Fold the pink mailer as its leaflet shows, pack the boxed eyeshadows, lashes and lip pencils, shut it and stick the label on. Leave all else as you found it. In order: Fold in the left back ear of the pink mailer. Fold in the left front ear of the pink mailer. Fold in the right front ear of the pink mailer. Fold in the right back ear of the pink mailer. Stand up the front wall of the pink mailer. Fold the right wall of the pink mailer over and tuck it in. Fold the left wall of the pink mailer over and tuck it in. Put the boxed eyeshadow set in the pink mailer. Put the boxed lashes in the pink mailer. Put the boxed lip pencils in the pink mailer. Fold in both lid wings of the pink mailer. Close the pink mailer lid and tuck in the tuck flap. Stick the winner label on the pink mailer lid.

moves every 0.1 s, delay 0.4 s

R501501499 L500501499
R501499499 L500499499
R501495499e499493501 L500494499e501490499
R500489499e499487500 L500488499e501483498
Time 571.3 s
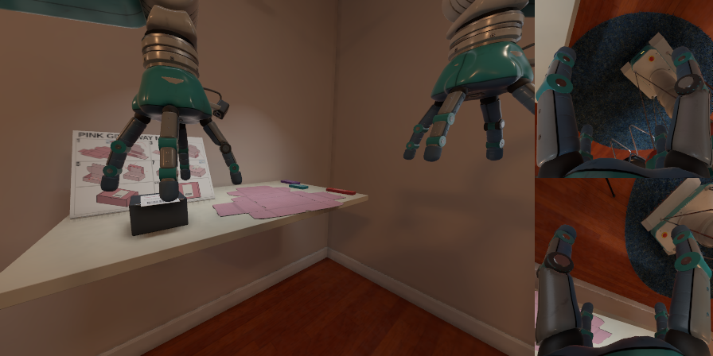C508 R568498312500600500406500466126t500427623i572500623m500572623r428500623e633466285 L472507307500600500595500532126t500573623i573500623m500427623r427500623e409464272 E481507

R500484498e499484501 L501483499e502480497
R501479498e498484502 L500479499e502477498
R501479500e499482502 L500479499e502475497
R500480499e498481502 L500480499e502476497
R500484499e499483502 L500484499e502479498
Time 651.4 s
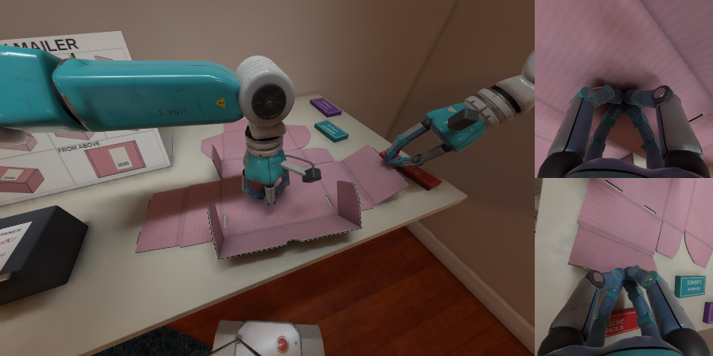C546 R564560323440579512518499598000t500494623i508500624m500506624r492500624e624492256 L498574310500600500519500402007t500510619i510500619m500490619r489500619e422513285 E502546

R471497495499493500500t500504498 L499513501m500493503
R471501494499494500500m500494496 L498513501
R472505494499494500500 L496512500
R473511494499494499500r505500497 Li508500504
R477513495499494499500t500504498m500494497
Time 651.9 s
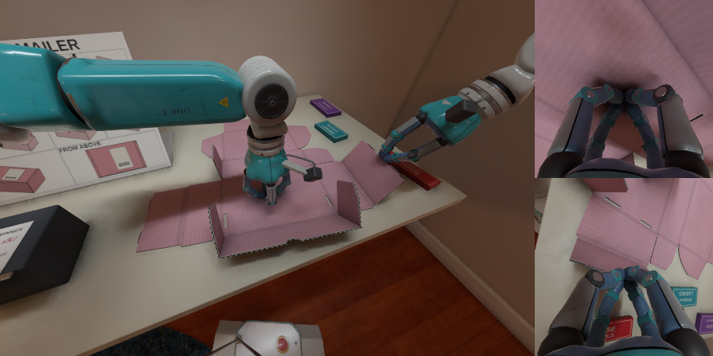C546 R558556323439579507511499599000t500493623i508500624m500507624r494500623e623492260 L499575311500600500519500402009t500511619i510500619m500489619r487500619e424513286 E502546

R490504500i494500496
R503493506t500503497m500495497r504500498
R509483510
R507480510t500503498i494500497e508490496
R504487506
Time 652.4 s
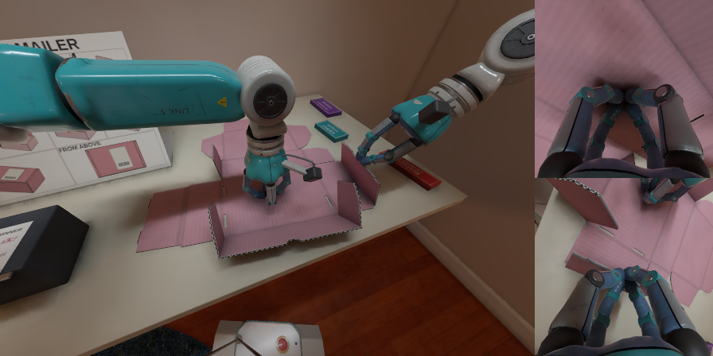C546 R545556320438578501500499600000t500493623i507500624m500507623r494500622e618495265 L499574311501600500519500402010t500512619i510500619m500489619r487500619e423513286 E502546

hold
Rt500499500i498500500m500499500r501500500
Rt500501500i497500500r502500500
Rm500498500
hold
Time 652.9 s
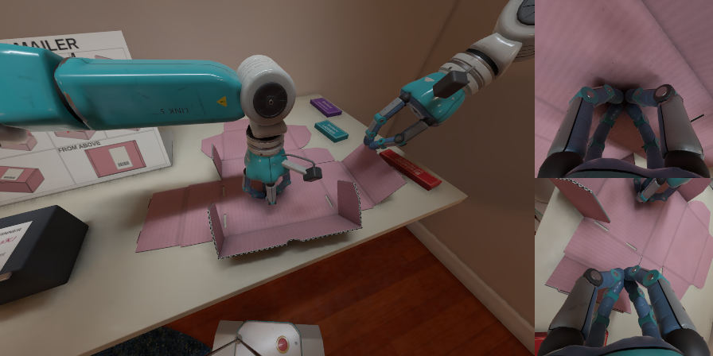C546 R549549323438579500499500600001t500493623i508500623m500507623r493500623e618490266 L499574311500600500519500402010t500512619i510500619m500489619r487500619e423513286 E502546

R496503508t500500499i497500498m500499499r502500499 L497504500
R494506522499502499500t500502497i492500495m500495496r506500496 L497490501
R492508532499503499500 L493483509
R491507532500504499500t500503498i493500496 L486486522i504500501m500497501r498500501e524486507
R491508530500504500500 L479494532m500498501r499500501
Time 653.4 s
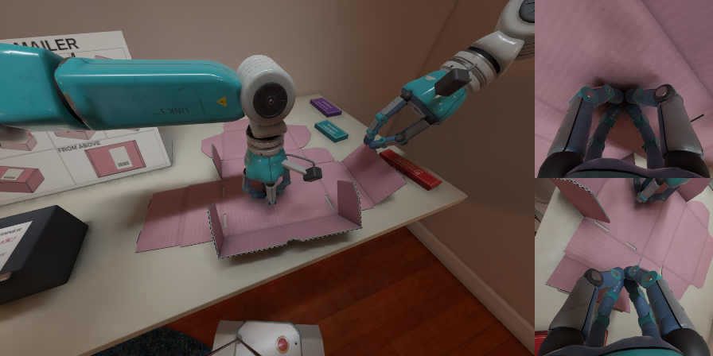C546 R549548323438579500499500600002t500492623i508500625m500508624r492500624e618490266 L499574311500600500519500402010t500512619i510500619m500489619r487500619e423513286 E502546

R493512528500503499500 L476499536500499499500
R494517524500503499500 L476499537
R495520518 L477499535500499500500
R496525512500502499500 L482502527
R497531507500502499500 L490509512
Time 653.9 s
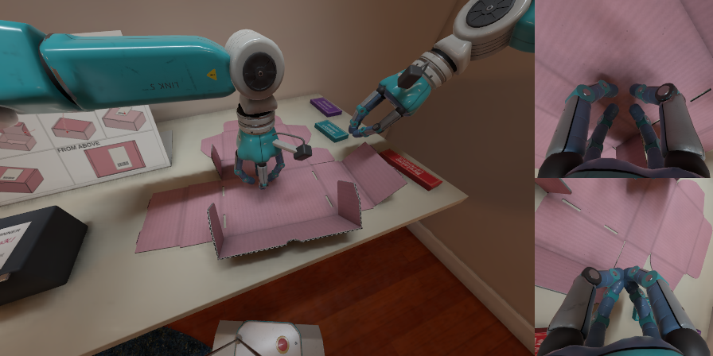C546 R546551339438579502504501600002t500492622i507500623m500508623r493500623e608493274 L494569319500600500519500402023t500519623i519500623m500482622r481500623e420510288 E502546

R497530501 L496515501
R497520497 L498519498
R496513496 L499516498
R496511497 L498510497
R496510498 Lt500501501
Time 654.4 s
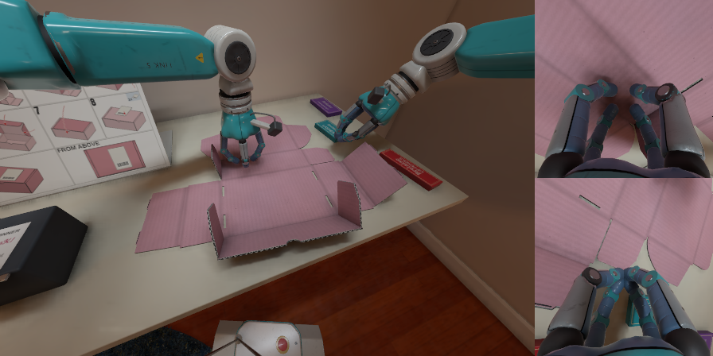C547 R544564349439579504508501600002t500492622i507500623m500508623r493500623e595500279 L485570335500600499520499402024t500519623i519500623m500481623r481500623e420505290 E502546

R497506498 Li501500501m500499501
R498503497
Lm500498501
Rt500502499
Lt500502501
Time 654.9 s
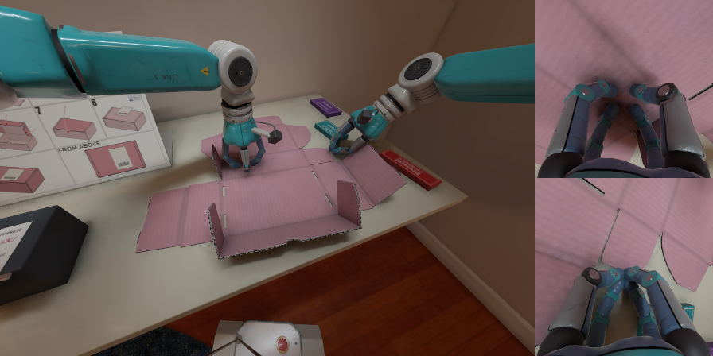C546 R543572349439579505508501600002t500492622i507500623m500508623r493500623e590504280 L485574335500600500520500402024t500519622i519500622m500482623r481500623e421507290 E502546

Rm500496498 Li502500501r500500501
R495502496 L499511498
R490502496 L501512500t500502502i502500502
R488503496 L502512501m500497502
Rt500506497i488500493m500489494r510500495 Lr499500501
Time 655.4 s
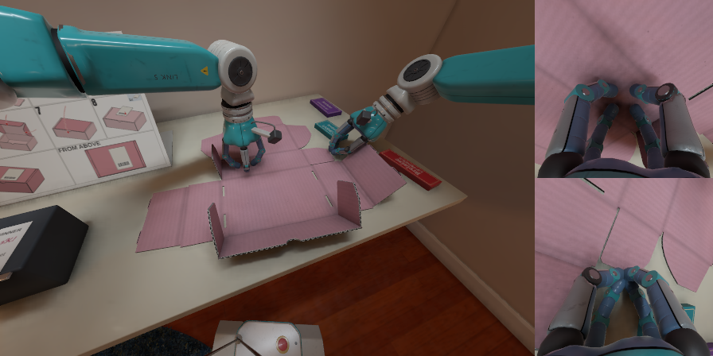C546 R543572350439579505509500600003t500492622i507500623m500508623r494500622e590505280 L485574335500600500520500402023t500519623i519500623m500482623r481500623e421507290 E502546

Rt500514490i474500480m500476481r523500482 L503513499i503500502
Rt500522481i465500465m500466467r533500468 L503513498i504500502m500496502r498500501
Rt500522481i465500465m500467467r533500467 Lt500499501m500495502
R493501498t500518486i469500472m500471475r529500474 Li505500502
R493499498t500515491i474500480m500476482r524500481
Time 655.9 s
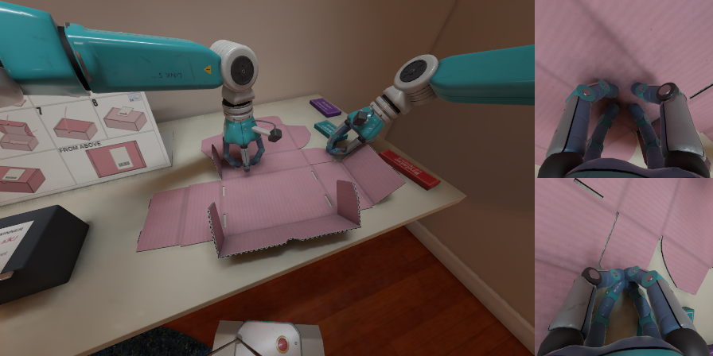C546 R542573350439579505509500600001t500493621i506500623m500508623r494500622e589505280 L485574337499600498521499402025t500521623i518500623m500482623r482500623e423506291 E502546

R493496498t500511494i479500485m500480487r520500486 Lt500498501m500494502
R492492498500499501500t500508497i484500491m500485492r515500492 Li506500502
R492490498500498501500t500504499i490500495m500491496r509500496e503496501 Lm500493502
R491490498t500504499i491500495m500492496r508500496 Lt500497500r497500501
R490489498499498500500i490500495r510500495 Li507500502
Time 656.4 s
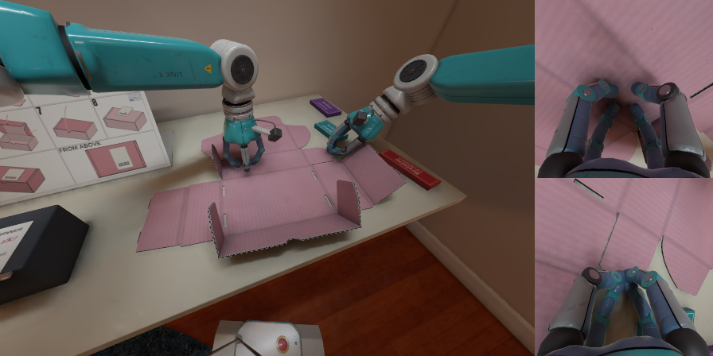C546 R542573349440579505509500600000t500495620i505500622m500506621r495500621e589505280 L485574337499600498521498402025t500521623i517500623m500483623r481500623e423506291 E502546

R489489498m500491496 Lt500496500m500494502
R488489498499498500500t500506498m500490496 Li507500503
R486489497i489500494 Lt500496500
R485490497499498501500t500506497m500490495 Lt500495500
R484492497t500503498i492500496m500494497r508500497
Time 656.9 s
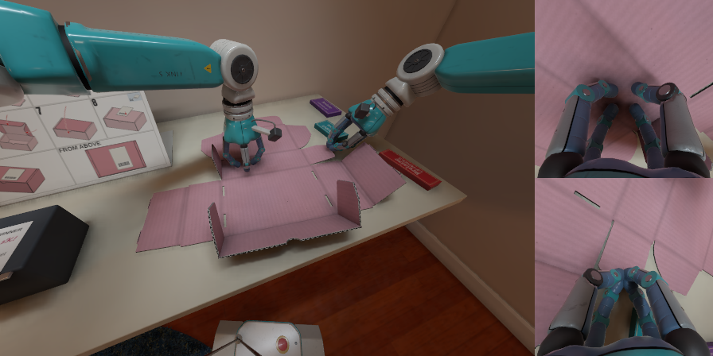C546 R541568349439579505507500600000t500493622i506500624m500507623r492500623e591501281 L485574337499600498521498402026t500521624i518500623m500481623r481500623e423506291 E502546

R485495497t500502498i493500496m500495497r507500497
R488499498500499500500
Lt500495499i507500502m500495502
hold
Rr505500498
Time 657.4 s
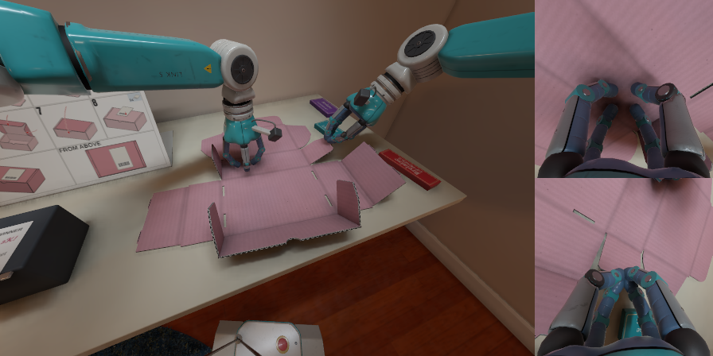C546 R538561348439579503505500600000t500493623i507500624m500507623r493500623e592499282 L485574337499600498521498402027t500520624i518500623m500480623r480500623e423506291 E502546

R489502499 L502513498i508500503r499500500
R483496497499499500500 L500513499t500495499
R477493496499498500500 L500512500
R474495495500498500500
R474499494500498500500 Lt500495498
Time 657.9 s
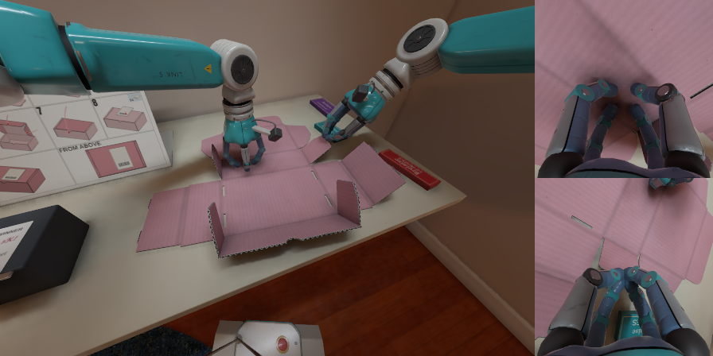C546 R536560348439579503504500600001t500493623i507500624m500508623r494500623e592498282 L485574337499600498521498402026t500520624i519500623m500480623r480500623e423506291 E502546

R474503494499497500500t500502498m500495497
R474508493499497499500r504500498 L499512498m500495503r500500501
R476513493499498499500 L498511497t500501500r500500501
R479518493499498499500i494500496 L497511497t500503501
R483522493499497498500 Lt500504501m500493503
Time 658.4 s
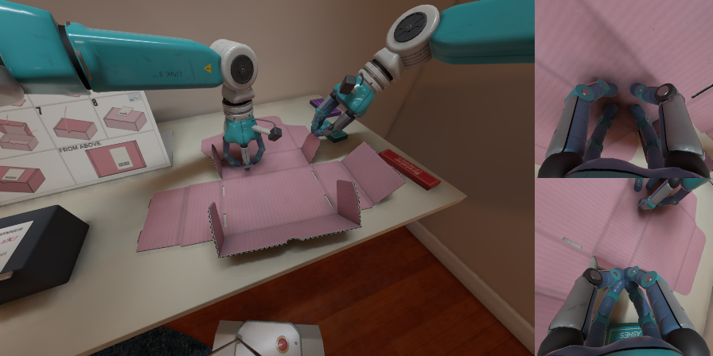C546 R527555346438578502502499600001t500492623i507500624m500507623r494500622e590497284 L485574337500600499521499402025t500519623i519500623m500481623r480500623e423506291 E502546

R488526494499496498500 Lm500492503
R495531495498494498500t500502499r503500499
R501532496498494497500m500495497 Lt500502501m500491503
R506530497499496497500m500494497 Lt500502501
R509527498i494500497
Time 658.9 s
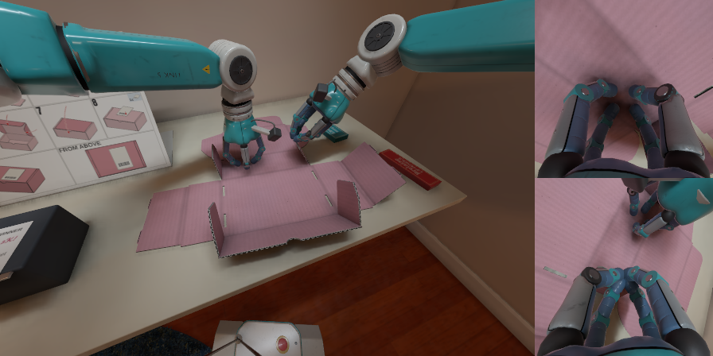C546 R515558343437578499496499600003t500492622i507500624m500508623r495500622e583500285 L485574338500600500521500402021t500517622i519500623m500483623r481500623e423506291 E502546

R505521499499499497500m500492496 Lt500502501m500492503r497500501
R494502498r503500498e503498501 Li503500503
R496487498m500495498 Lt500503501
R501472499t500502499 Li502500503r497500501
R507465500500501499500 Lm500491503r496500502
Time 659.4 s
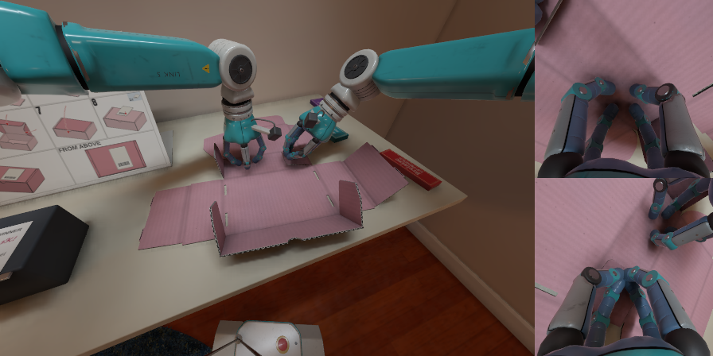C546 R512570341438578493488500599004t500492622i506500623m500509623r494500623e574505284 L485574338501600500521500402024t500518623i522500623m500481623r482500623e422506291 E502546

R511465501500502499500 Li501500503
R516468502499502500500
R514477502499502500500 Li500500503
R506490501 Lt500502501i499500503
Rm500494497
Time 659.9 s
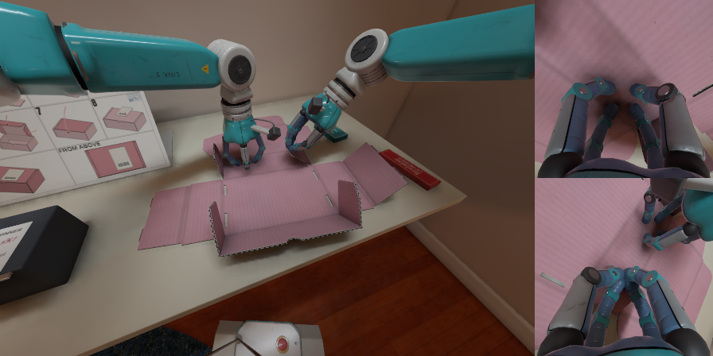C546 R514560341439579492487500599003t500492622i506500623m500509623r494500623e579500286 L485574338501600500522500402024t500519623i522500623m500481623r482500623e422506291 E502546

Li498500503r496500502
Lt500501501
Li498500502r496500501
R497502501 Lt500499500i497500502m500495502
R496502501 Li497500501
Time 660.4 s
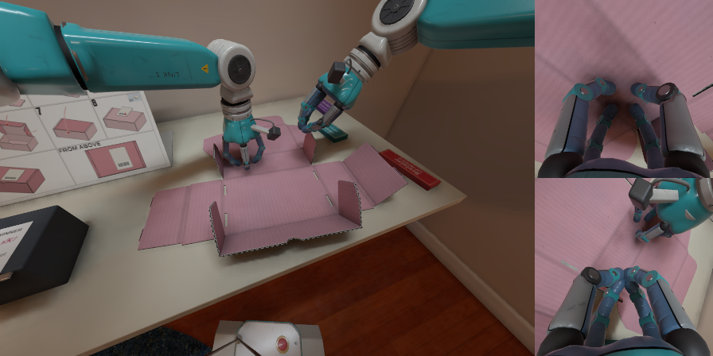C546 R519550341439579494490500599003t500492622i506500623m500509623r494500623e587495286 L485574338501600500522500402027t500520623i522500624m500480624r481500623e422506291 E502546

Lt500498499m500496502
R497502501 Li496500501
Lm500496501
Li496500500m500497501r498500500
R498502501500501498500 L497510494t500501500m500496501
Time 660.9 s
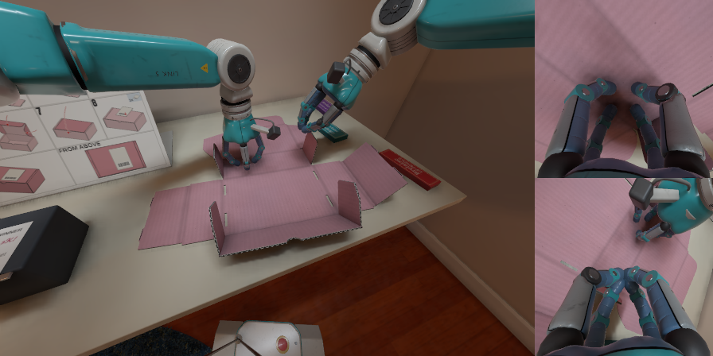C546 R519550341438579494490500599003t500492622i506500623m500509623r494500623e587495286 L485573338502600500522500402029t500521624i521500624m500478624r480500624e422506291 E502546

R500500502499505494500t500496500i501500499m500501499r496500500 L497497496500501501500
R502498503499509489500t500484501i515500500m500514500r484500501 L500484495500500500500e527491504
R503496501499511487500t500479501i523500500m500522500r476500501 L507482481500500499500i499500500m500499500r501500500
R503495500499511487500t500481501i522500501r478500501e510483502 L508492464i502500499m500503499r502500500
R503496501498511486500i515500500r486500500e507484502 L508500456500501501500m500504499
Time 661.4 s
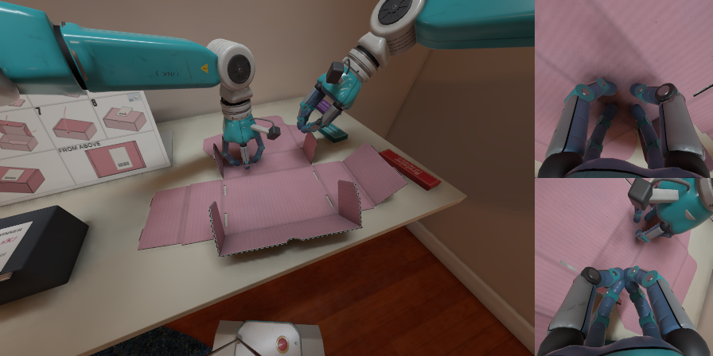C546 R519550341439579494490500600003t500492622i506500623m500509623r494500623e587494286 L484573338501600500522500402027t500519623i521500624m500479624r479500623e422506291 E502546

R502497503498511486500t500496500i507500500 L509502455m500504499
R502498502497511487500r498500500 L509501455499501500500
R502499502497512488500 L508502458499501500500
R501502503495513490500t500501500 L504508474
R500506503494513492500r501500500 L500515491e533505498
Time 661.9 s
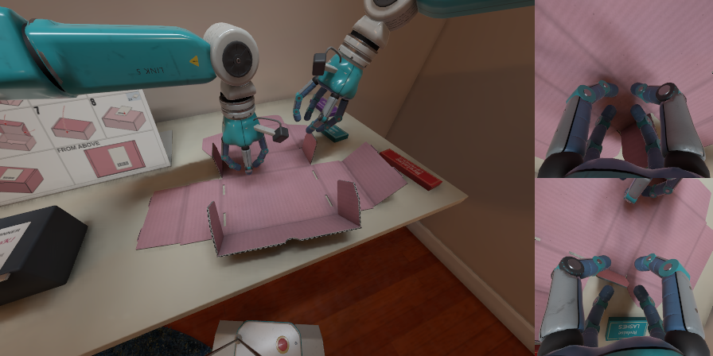C546 R522548343458591502510502599045t500470623i528500623m500528623r471500623e586485289 L488568325501600501521500402029t500520623i519500623m500478624r479500623e416508288 E502546

R500507504493514493500m500499500 L498520499500500500500
R501507503493514492500 L498521499
R500506503493514492500 L498514500
R500507504493513493500
R500506503496508496500 Lm500499500
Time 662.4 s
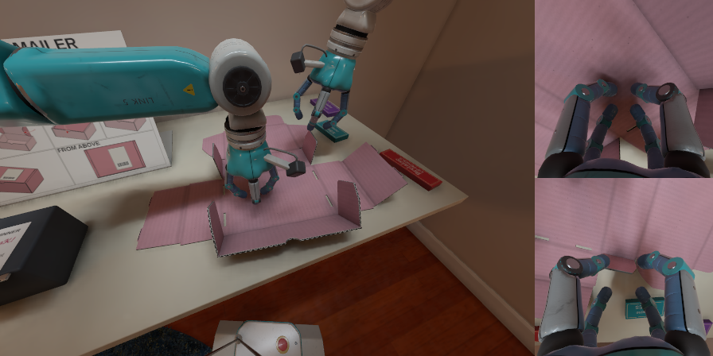C546 R524548345477597502534506594048t500469623i530500623m500531623r469500623e579480292 L491571309500600500520500402027t500520623i520500623m500480624r480500623e415513285 E502546

Li501500501
Lt500500501
R499501501 Lm500500501r501500500
Lt500497499i495500498m500505498r506500498
R498503500t500504500i496500500m500496500r505500500 Lt500494497i490500496m500510496r510500496
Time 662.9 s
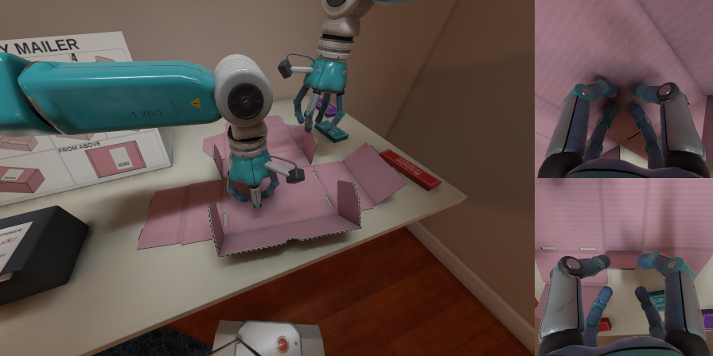C546 R525551347489599494555511583046t500470623i530500623m500530623r470500623e569481294 L492574309500600500519500402026t500520623i519500623m500481623r480500623e416514285 E502546

R498513500499500500500t500505500i495500500m500495500 Li491500496
R498523500t500505500i495500500m500495500r505500500 Lt500494498i492500497m500508497r507500497
R497527500t500505500i495500500m500495500r506500500 Li495500498r505500498
R497525500t500505500i495500500m500495500r506500500 Li497500499r503500499
R497517499t500505500i495500500m500495500r506500500 Lt500500502i499500500r501500500
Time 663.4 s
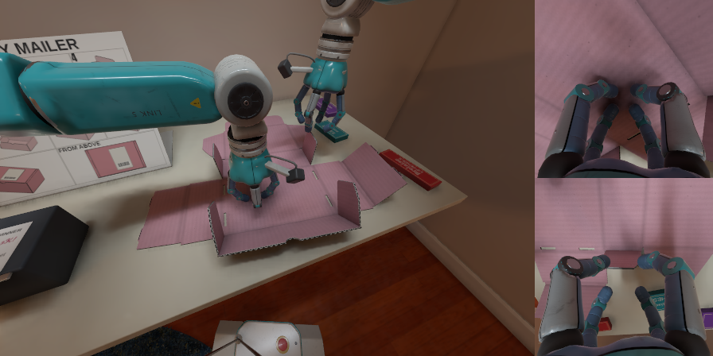C546 R525551347489599495555511583045t500470623i530500623m500529623r471500623e569481294 L492574309501600499519499402021t500518621i516500621m500484621r484500621e416514285 E502546

R498507500t500505500i495500500m500495500r506500500 Lt500501502i503500501m500498501r498500501
Rt500505500i495500500m500495500r506500500 Lt500503503i505500502m500496502r496500502
Rt500505500i495500500m500495500r506500500 Lt500504504i506500503m500494503r494500503
R498502499t500505500i495500500m500495500r506500500 Lt500505504i506500503m500493503r493500503
Rt500505500i495500500m500495500r506500500 Li506500503m500493503r493500503
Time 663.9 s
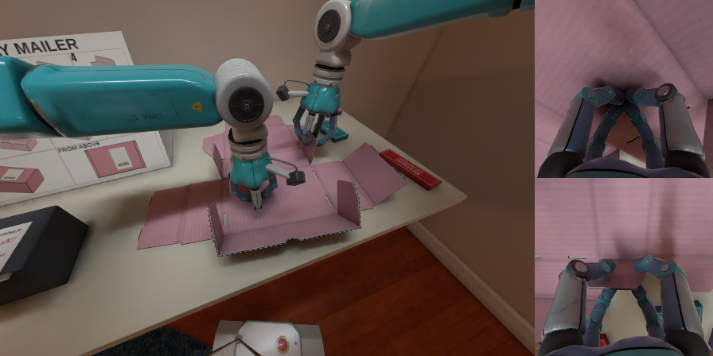C546 R525562347489599494555511582030t500479623i522500623m500522623r479500623e564488292 L492575308501600499519499402008t500513618i508500618m500491618r491500618e416515284 E502546

R499502500t500505500i494500500m500495500r506500500 Lt500505503i506500503
R499502500t500505500i494500500m500494500r506500499 Lt500505503i506500503m500494503r494500503
Rt500505500i494500500m500494500r507500499 Li506500503
R499501498501500500500i494500500m500494500r505500500 Lt500506503i507500503m500494503r494500503
R500497493505500501500t500499499i494500499m500494499r501500499e538495498
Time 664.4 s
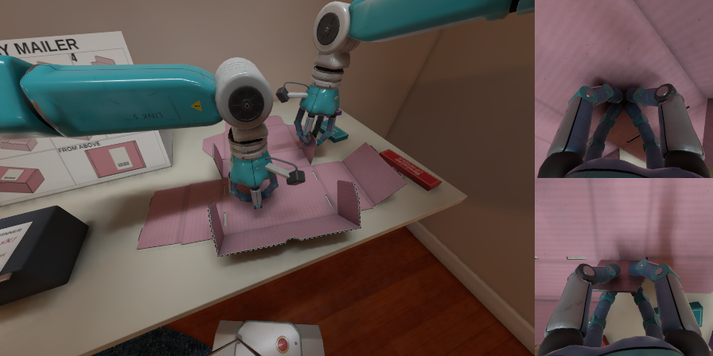C546 R525563347489599494555511583017t500485623i516500623m500516623r486500624e564489292 L492574309501600499519499402011t500513619i511500619m500489619r489500619e416515284 E502546

R502494486510500502500t500503498i495500497m500496497r505500497
R503493479512500502500t500507496i491500494m500491494r510500494 Lr494500503
R502494475513500502500t500510495i486500491m500487492r515500492 Lm500493503
R502497473514500503500t500510495i486500491m500487492r515500491 Lm500494503
R502500472514500503500i487500492 Lt500503503i503500502m500496502r496500502
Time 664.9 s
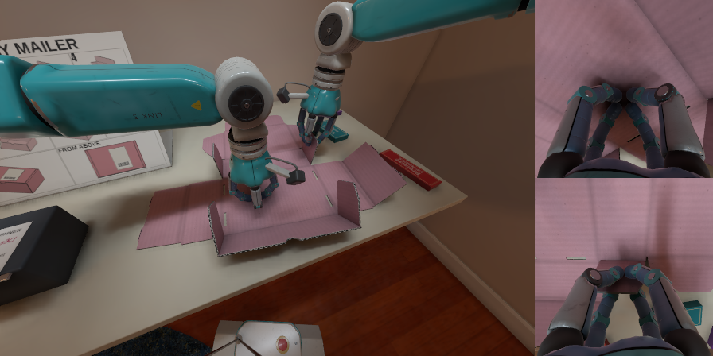C546 R525562346488599498555508583006t500490624i510500625m500509624r491500625e568487292 L492574309501600500519500402013t500514619i512500620m500488620r488500620e416515284 E502546

R501505471514499503500i488500493r514500492 Lt500500502i500500501m500500501r500500501
R500511471514499503500m500486492 Lt500498501i497500500m500502500r502500500
R500518472512499503500e538517476
R500525474512499503500e534523474 Lt500499501i499500500m500501500r501500500
R499525480508499502500e529521476 Lt500501501i502500501m500498501r498500501
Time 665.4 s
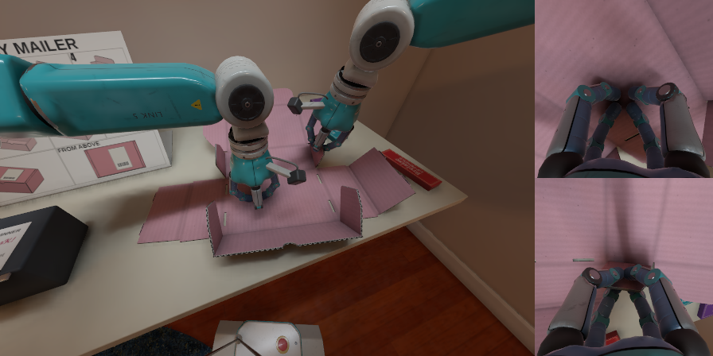C546 R528560337484597521556491583004t500491623i508500623m500509623r493500623e588482289 L492574308501600499519499402016t500516620i514500620m500486620r487500620e416514284 E502546

R498521489502499501500e521512483 Lt500502502i504500502m500496502r496500502
Lt500503502i505500502m500495502r495500502
hold
Li506500502m500494502r494500502
R497511501498501500500t500509495i489500494m500488494r512500493 L495511502t500503502
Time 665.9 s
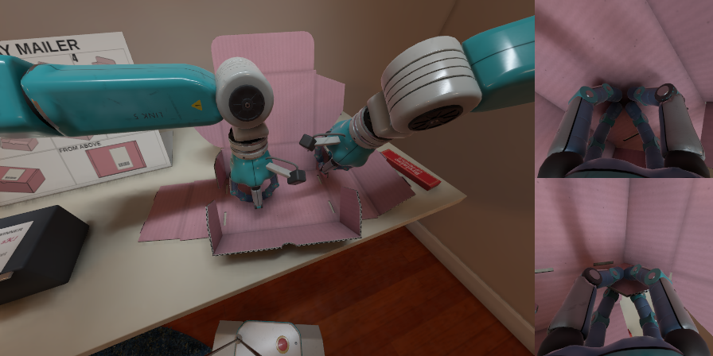C546 R530564325479585548556471577004t500491623i508500622m500509623r493500623e599491282 L492574309501600499519499402014t500515620i512500620m500488620r488500620e416515285 E502546

R497509500498503500500t500508496i490500495m500490495r510500494 L497512501
R497508499497505500500t500507497i491500496r509500495 L498512501
R498506498497505500500i492500496m500491496 Lm500496502
R499506497498504499500t500506497m500492496r509500495 Lt500501502i502500501m500498501r498500501
R499508497i492500496r509500496 Li501500501m500499501r499500501
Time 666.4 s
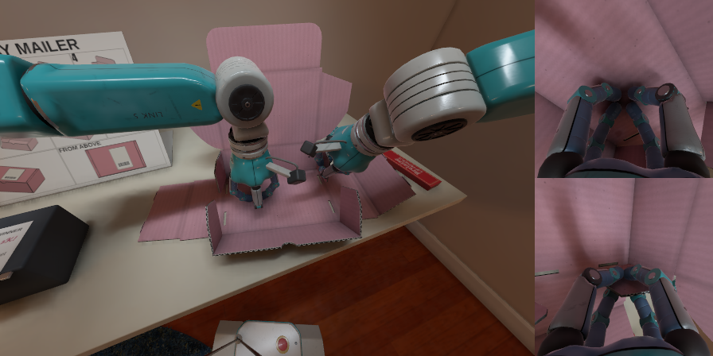C546 R530565324479585548557470577004t500491623i508500622m500509623r493500623e599492281 L492574309501600500519499402015t500516620i513500620m500487620r487500620e416515285 E502546

R499509496r508500496
R499510496m500493497
R499511495t500505497i493500497
R500513495
R500512496 Li502500501m500498501r498500501
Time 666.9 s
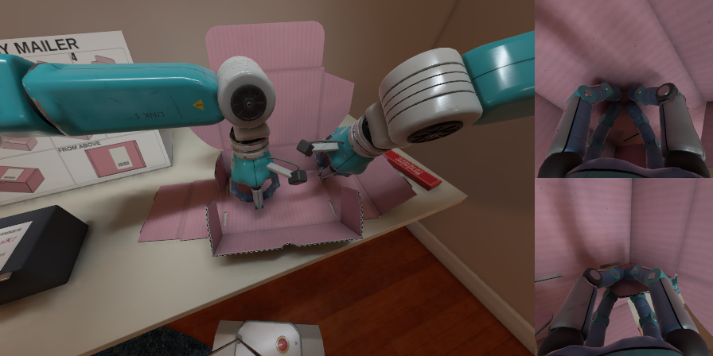C546 R530565323483585549562471573004t500491623i509500623m500508623r492500623e598494281 L493574308500600499519499402016t500515620i513500620m500486620r486500620e417515285 E502546

Rm500494497 Lt500502502
Li503500502
Lm500497502r497500502
hold
L498501501t500506503i507500503m500493503r493500503
